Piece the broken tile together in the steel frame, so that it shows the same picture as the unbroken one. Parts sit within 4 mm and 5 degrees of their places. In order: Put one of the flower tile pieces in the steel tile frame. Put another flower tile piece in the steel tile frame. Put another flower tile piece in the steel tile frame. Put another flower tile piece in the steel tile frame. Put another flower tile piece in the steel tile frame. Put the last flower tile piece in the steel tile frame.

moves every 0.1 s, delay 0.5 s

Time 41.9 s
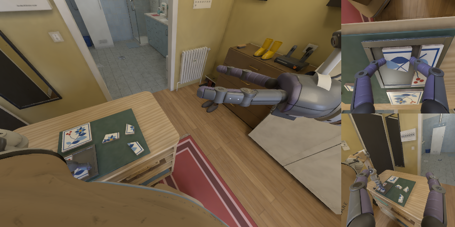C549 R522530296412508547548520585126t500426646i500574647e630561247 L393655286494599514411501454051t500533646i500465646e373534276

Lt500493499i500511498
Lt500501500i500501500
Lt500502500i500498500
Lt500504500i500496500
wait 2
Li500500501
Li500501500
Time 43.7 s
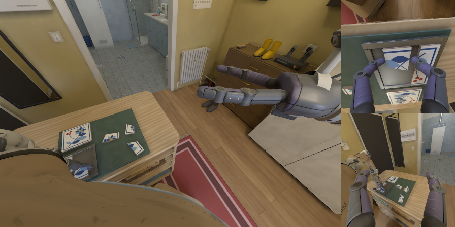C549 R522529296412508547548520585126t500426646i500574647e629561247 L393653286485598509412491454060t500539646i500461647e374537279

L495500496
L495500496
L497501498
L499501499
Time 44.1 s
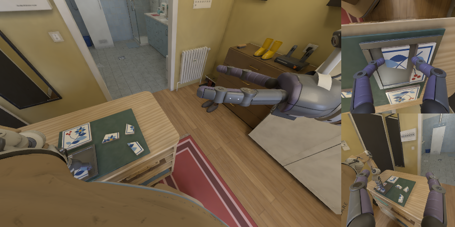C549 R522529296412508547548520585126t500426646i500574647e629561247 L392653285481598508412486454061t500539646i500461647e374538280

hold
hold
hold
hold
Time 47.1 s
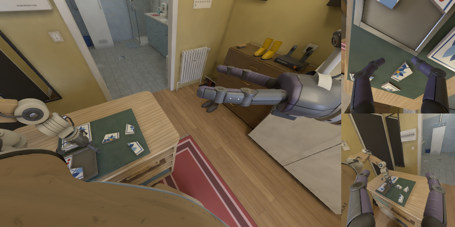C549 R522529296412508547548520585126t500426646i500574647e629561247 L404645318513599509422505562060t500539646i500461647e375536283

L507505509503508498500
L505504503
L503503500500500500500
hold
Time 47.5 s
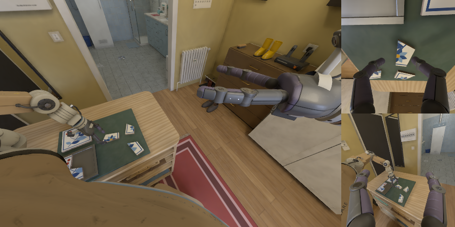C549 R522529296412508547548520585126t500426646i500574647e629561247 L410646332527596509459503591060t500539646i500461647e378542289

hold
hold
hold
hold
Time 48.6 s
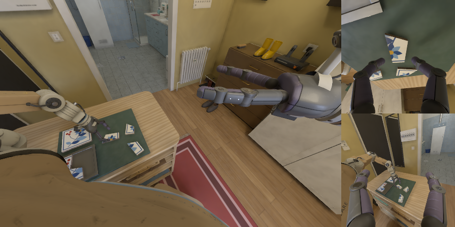C549 R522529296412508547548520585126t500426646i500574647e629561247 L412648335531595510470500595060t500539646i500461647e379543291

L504515500
L503517500
L503517500
L503512500
L503507499
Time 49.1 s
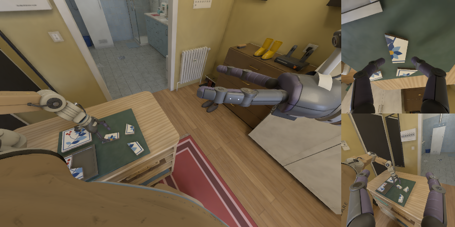C549 R522529296412508547548520585126t500426646i500574647e629561247 L412649336531595510470500595059t500538646i500462647e379544292

hold
hold
hold
Lt500494500i500506500
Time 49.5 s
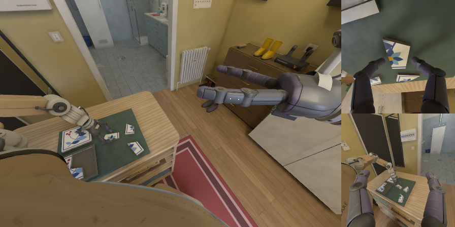C549 R522529296412508547548520585126t500426646i500574647e629561247 L412655336531595509470500595059t500538646i500462647e380548294

Lt500488500i500512500
hold
Lt500488500i500512500
Lt500499500i500508500
Lt500495498i500507498
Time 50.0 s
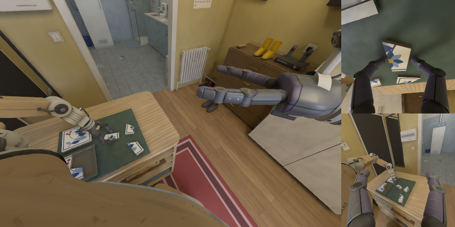C549 R522530296412508547548520585126t500426646i500574647e629561247 L412656336531595509470500595058t500538646i500462646e380548294

Lt500490497i500514496
Lt500485496i500519495
L503502500
L503500500t500486496i500520495
L503497499
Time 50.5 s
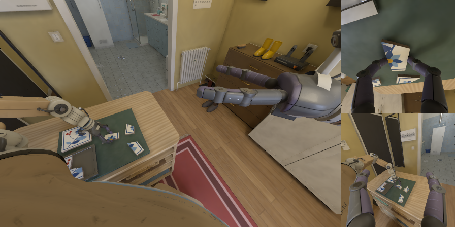C549 R522530296412508547548520585126t500426646i500574647e629561247 L412656336531595510470500595043t500530646i500470647e380548294

L503488500
L503480499499498501500
L500476495498493502500
L497476490497486502500
L492483484496477503500
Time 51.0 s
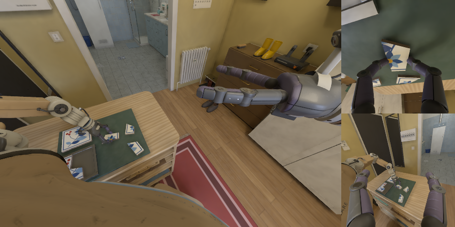C549 R522529296412508547548520585126t500426646i500574647e629561247 L412656335530595509470500595040t500528646i500471646e380547293

L488491479495469504500e490483478
L485496475495464504500e491485476
L485499474496462503500
L484501474498461503500
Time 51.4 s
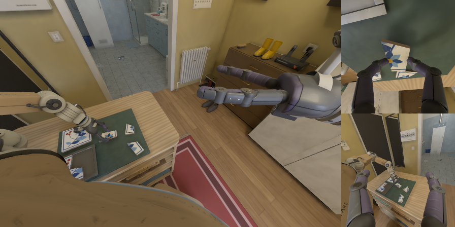C549 R522529296412508547548520585126t500426646i500574647e629561247 L410646333527596511460500592040t500528646i500471646e377541289

L485501475499462503500
L485501474500462502500
L485501474502462501500
L484501474504461501500
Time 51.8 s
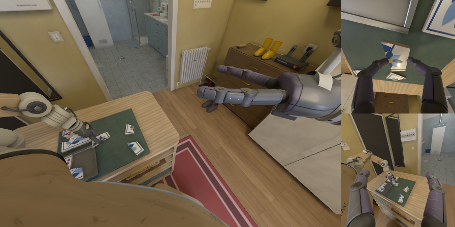C549 R522529296412508547548520585126t500426646i500574647e630561247 L402643324515597517422501562040t500528646i500471646e374535280

L485503476505463500500e498496483
L487507478505467500500
L489510482505472499500
L493511488504481500500
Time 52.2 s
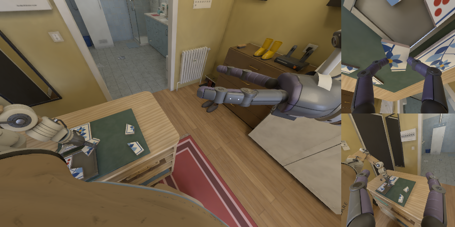C549 R522530296412508547548520585126t500426646i500574647e630561247 L394644313501597523401498511040t500528646i500471646e373530274

L498510495502490500500
L502508499
L503505501
hold
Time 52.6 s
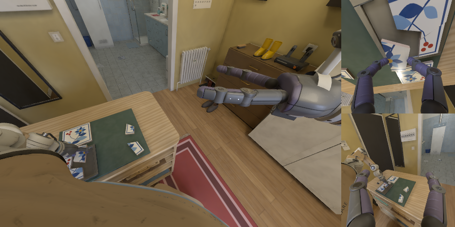C549 R522530296412508547548520585126t500426646i500574647e630561247 L386646303488595528407500462040t500528646i500471646e372529270

hold
hold
hold
hold
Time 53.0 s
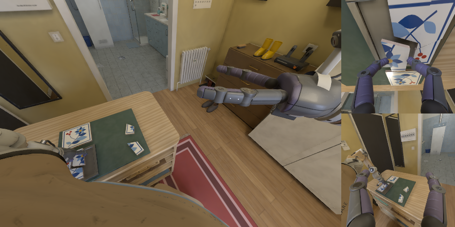C549 R522530296412508547548520585126t500426646i500574647e630561247 L385649301486595529411501455040t500528646i500471646e372531271

L503500502
hold
L503501502
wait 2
L503501501500499500500
L503502501
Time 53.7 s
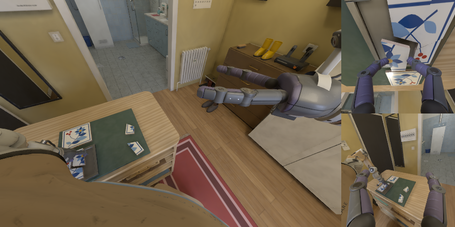C549 R522530296412508547548520585126t500426646i500574647e630561247 L385649302486595529411501455040t500528646i500471646e372531271

L503506501499499500500
L503509501
L503510501
L502509501
L502507502
L502505502
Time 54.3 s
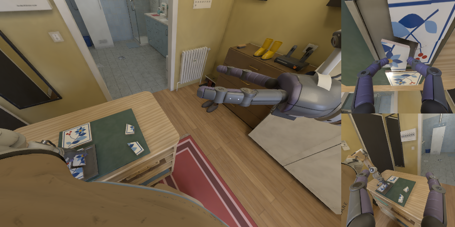C549 R522530296412508547548520585126t500426646i500574647e630561247 L385650302486595529411501454040t500528646i500471646e373532272

L502503503
L503501503500499500500
hold
hold
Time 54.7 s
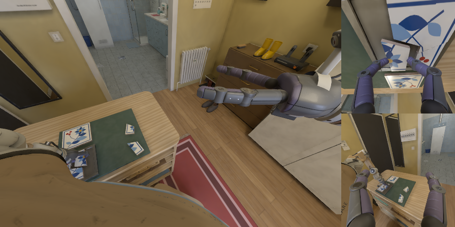C549 R522530296412508547548520585126t500426646i500574647e630561247 L385654302486595529411501454040t500528646i500471646e373535275

hold
Lt500493499i500510498
Lt500499500i500500501
L502501501t500502500i500498500
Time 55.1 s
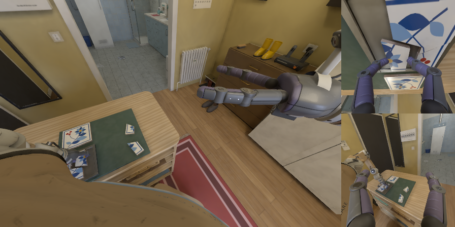C549 R522530296412508547548520585126t500426646i500574647e629561247 L384654303486595529411501454040t500528646i500471646e373535276

Lt500503500i500497500
hold
L503501501t500502500
Lt500502500
Lt500502500i500499500
L503501501499499501500
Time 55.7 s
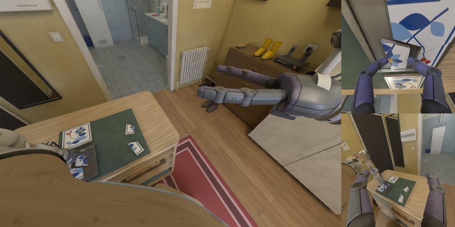C549 R522530296412508547548520585126t500426646i500574647e629561247 L384654303486595529411501454044t500530646i500469647e373535275

L504500501498499503500
L505499500497500506500
L507497500494500509500
L507496501494499510500t500501500
L507496501495499508500
L504498500496499505500
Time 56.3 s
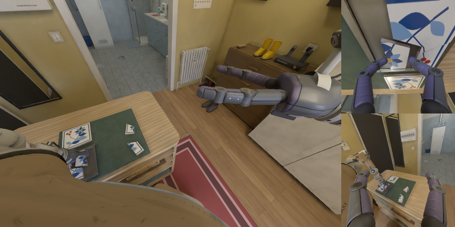C549 R522530296412508547548520585126t500426646i500574647e629561247 L384654303485595528412500453048t500532646i500467647e373536276

L502500499
L498500498
L495500496
L494500495
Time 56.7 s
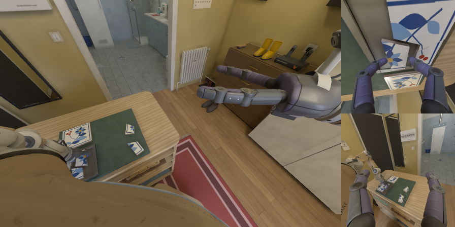C549 R522530296412508547548520585126t500426646i500574647e629561247 L385653302474594523412487454049t500533646i500467647e374539281

L495500496
L497500497i500502500
L500501498
hold
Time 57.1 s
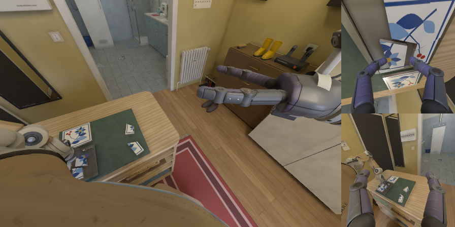C549 R522530296412508547548520585126t500426646i500574647e629561247 L383652301471593521413483454051t500533646i500466647e374538280

Li500502500
hold
hold
hold
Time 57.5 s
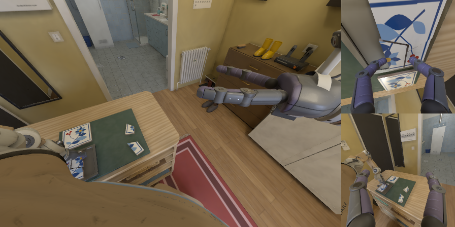C549 R522530296412508547548520585126t500426646i500574647e629561247 L380652300471593521413483454051t500533646i500466647e374536278

hold
L503500501
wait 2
Li500502499
hold
Lt500506500i500496499
L505501501i500495500
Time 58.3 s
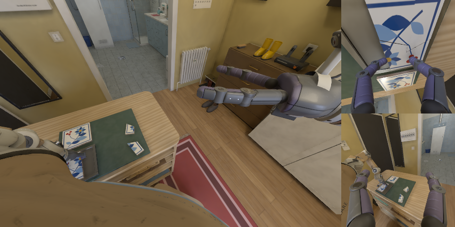C549 R522530296412508547548520585126t500426646i500574647e629561247 L379652299471593521413483454050t500533646i500467647e373536278

L507499502i500495500
L509495503
L509490503
L510486503
L515485504498499498500
L528490507496497495500
L542495511493495492500
